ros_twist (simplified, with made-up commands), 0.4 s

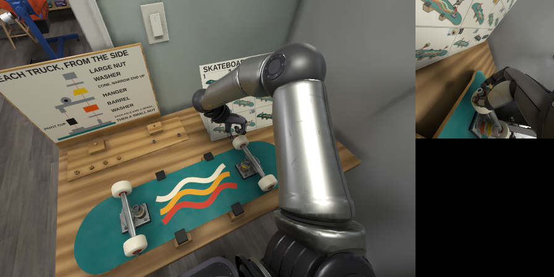R 457 -308 107, -36 -4 -93, -4 -100 6, 14, tips 13 21 105, 12 58 106, 5 36 55, -9 35 49. Base. Head -25 52. Camera 119 -33 636, 56 -26 -79, -42 -91 0

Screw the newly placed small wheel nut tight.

twist: {linear: {x: 0.000, y: -0.003, z: -0.006}, angular: {x: 2.09, y: -0.06, z: -0.02}}
gripper: {position: 0.015}
thumb: {thumb_x: 0.000, thumb_y: 0.000, thumb_z: 0.000}
index: {index_x: 0.001, index_y: -0.004, index_z: 0.000}
middle: {middle_x: 0.000, middle_y: 0.004, middle_z: 0.010}
ring: {ring_x: 0.000, ring_y: -0.004, ring_z: 0.012}
cmd_vel: {linear: {x: 0.000, y: 0.000}, angular: {z: 0.000}}
head: {pan: 0.00, tilt: 0.00}
